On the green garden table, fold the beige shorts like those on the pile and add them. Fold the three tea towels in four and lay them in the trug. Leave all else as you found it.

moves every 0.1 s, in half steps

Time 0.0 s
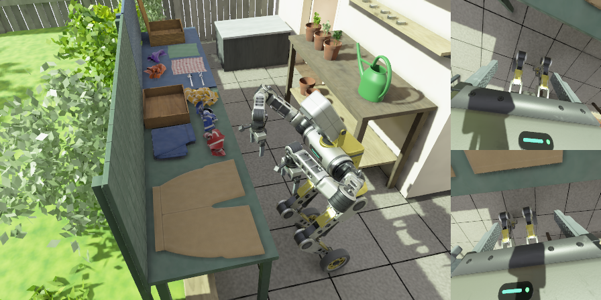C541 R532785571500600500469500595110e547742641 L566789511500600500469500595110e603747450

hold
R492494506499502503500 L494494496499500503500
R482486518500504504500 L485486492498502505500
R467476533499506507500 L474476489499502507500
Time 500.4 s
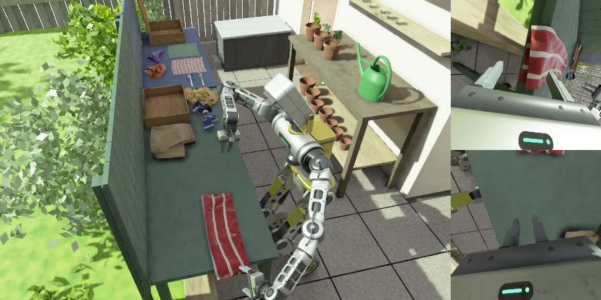C541 R490787568483598494407482467026e497737643 L505829414449557564487421560090e576774432

L493508504508494507500
L494508505507494505500
L496508505507494505500e505520506
L496508505507494505500e506520508
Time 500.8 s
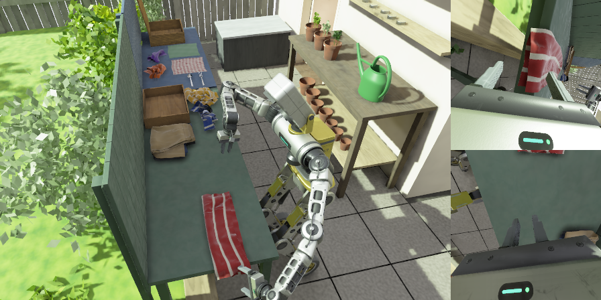C541 R490787568483598494407482467026e497737643 L504831415443551565489417555090e575778434

L494508505507492505500
L492506506507494505500
L495504507507494505500
L493506508507494505500
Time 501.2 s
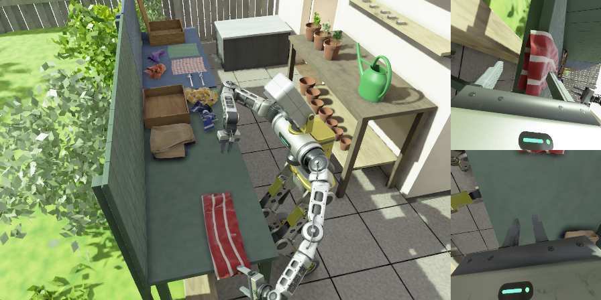C541 R490787568483598494407482467026e497737643 L502832417438545565490414550090e577781434

L495506507507494505500
L493504508507494505500
L494504510505494506500
L493504508507494505500e513518507
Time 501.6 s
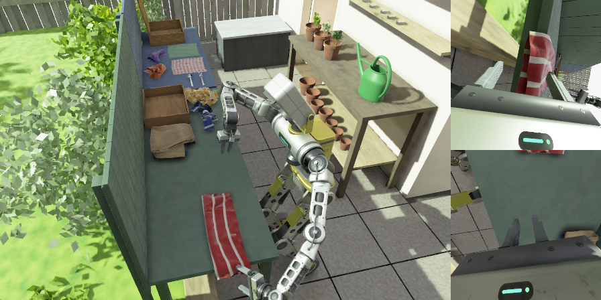C541 R490787568483598494407482467026e497737643 L501833418434539564491411545090e579783435

L493504508506494504500e510518506
L493504508506494504500
L495500507506494504500
L494502510506496504500
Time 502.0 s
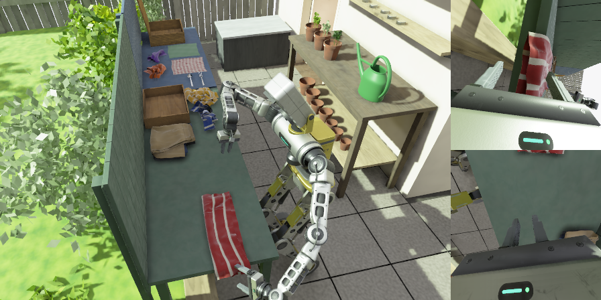C541 R490787568483598494407482467026e497736643 L500834420430534563492409540090e581786436

L494502510505496504500
L495502512505496504500
L494500510504496503500
L493500508505496502500e509512504
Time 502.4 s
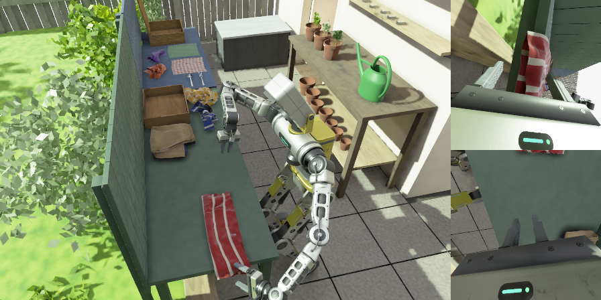C541 R490787568483598494407482467026e497737643 L498834422427530562493407537090e584787436

L494500510505496502500e510514506
L495502512504496503500
L494500510
L493500508
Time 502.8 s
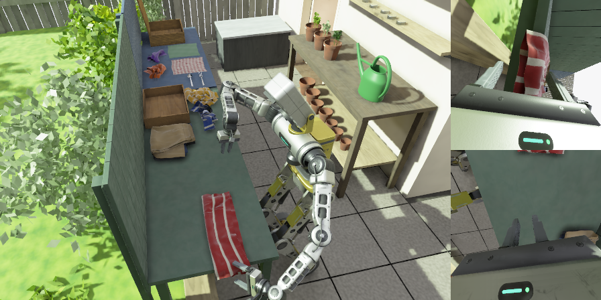C541 R490787568483598494407482467026e497736643 L497834424425527561493406534090e586790437

L493500508
L494500510
L494500510
L494500510
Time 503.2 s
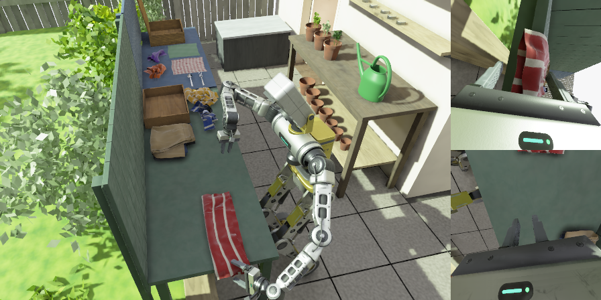C541 R490787568483598494407482467026e497736643 L495834426425527560493406534090e586790437

L494500510e503510505
L494500510
L494500510
L493498508
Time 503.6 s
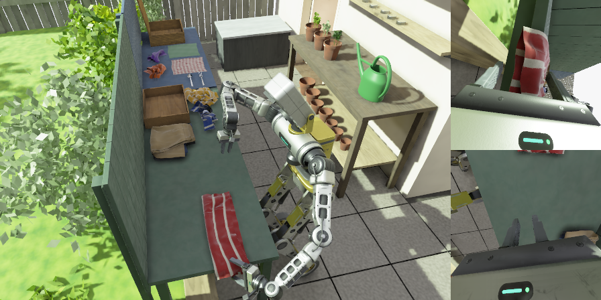C541 R490787568483598494407482467026e497736643 L494834429425527561493406534090e587791438

L492498506
L494498505
hold
hold
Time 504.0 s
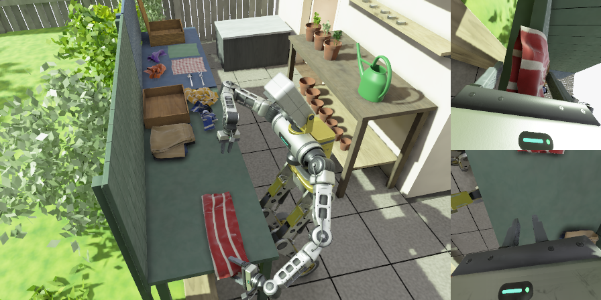C541 R490787568483598494407482467026e497736643 L493833430425527560493406534090e586791438

L500500500502500499490
L499498503
L499494507
L499490507501500502500e510506502
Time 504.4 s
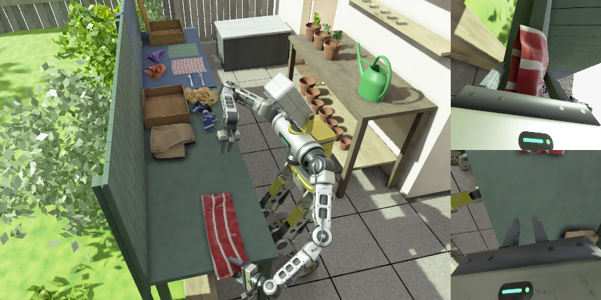C541 R490787568483598494407482467026e497736643 L493833430425527561493406534080e587791437

L498490505501500502494e508508503
L499492503e504504503
L500492496e503500501
L501492493500500500492
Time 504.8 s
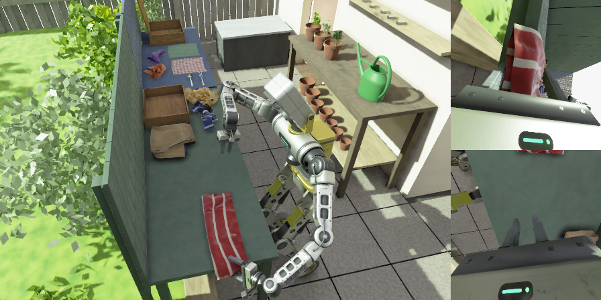C541 R490787568483598494407482467026e497736643 L492831431425526561494406533074e588792438

L502494490
L502494490
L502494490
L502496490
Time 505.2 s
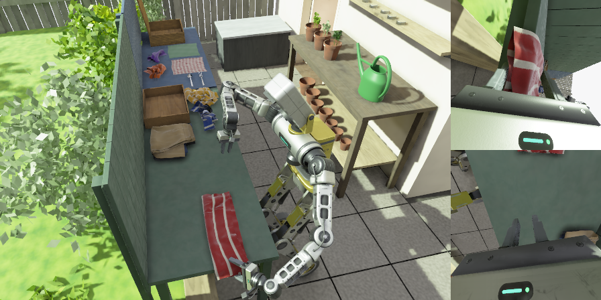C541 R490787568483598494407482467026e497737643 L493830429425526561494406533066e587792437

L503496489500500500486
L503494492
L502492490
L502494490
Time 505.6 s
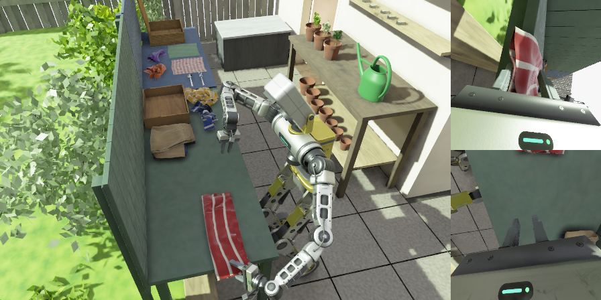C541 R490787568483598494407482467026e497737643 L493828427425526561494406533052e587791437

L502494490500500500484
L501492493
L502492495
L502490495
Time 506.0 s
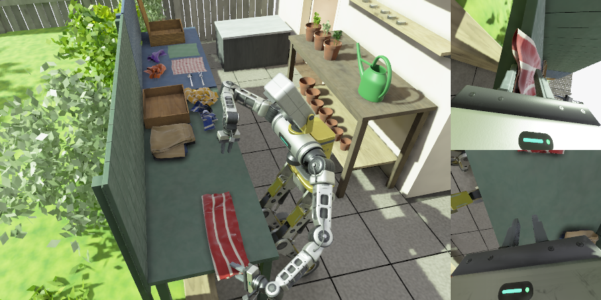C541 R490787568483598494407482467026e497737643 L494827425425527561494406533036e586790437

L500490496
L500494496
hold
L500500500
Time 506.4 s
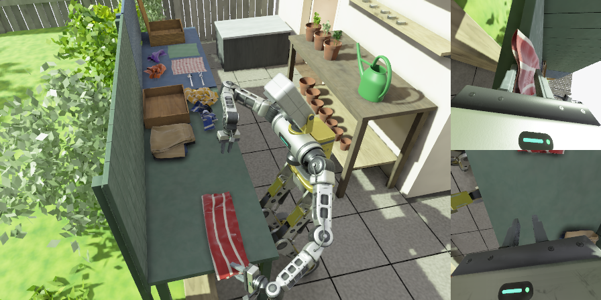C541 R490787568483598494407482467026e497737643 L494826424425527561494406533036e586789436

hold
hold
hold
L499502498500500500490
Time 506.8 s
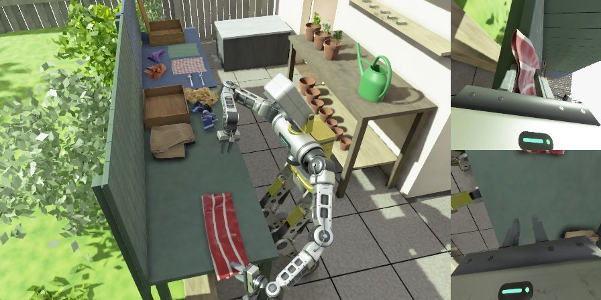C541 R490787568483598494407482467026e497737643 L494825424425526561494406533034e586789436

L499504498499500498480
L500504500
L502504499500500500492
L501504497
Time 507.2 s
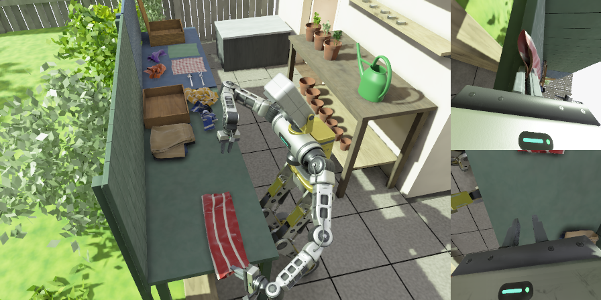C541 R490787568483598494407482467026e497737643 L494826424425527561493406533006e586790436

L501506497
L501504497
hold
hold
L500500500500500500495
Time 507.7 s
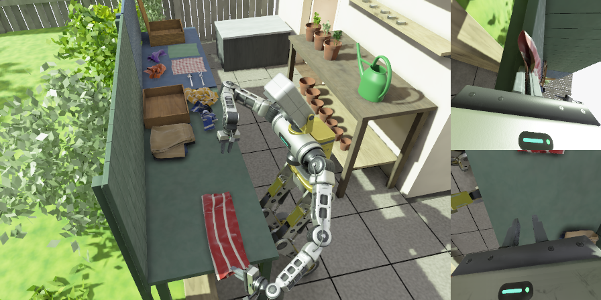C541 R490787568483598494407482467026e497737643 L494827423425527561493406533006e585790437

hold
hold
L501504497
hold
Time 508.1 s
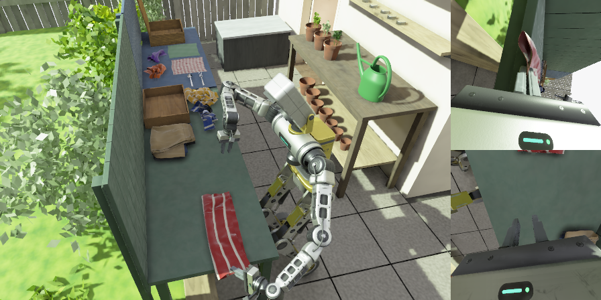C541 R490787568483598494407482467026e497737643 L494827423425526561494406533003e585790437

hold
hold
hold
L499492503495500498500
L498478510492500497500
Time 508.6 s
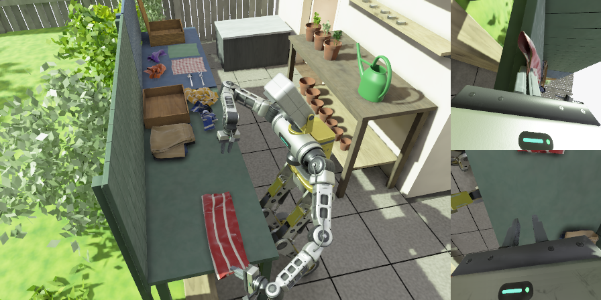C541 R490787568483598494407482467026e497737643 L494826424426528560493407535003e586789436

L498458517487500497500
L494446523485500497500
L493444526482500496500
L494446528483500498500
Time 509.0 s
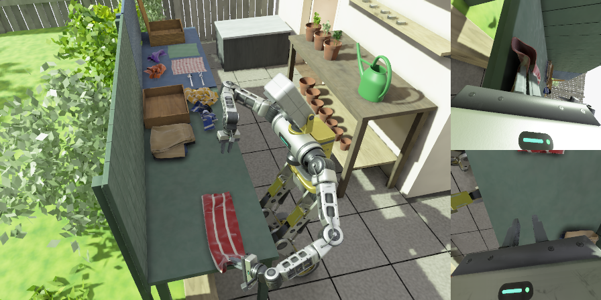C541 R490787568483598494407482467026e497737643 L493815429426537556490412546003e594784433

L495446530486500498500
L496446531487500497500
L494446532487500497500
L492446533487500497500
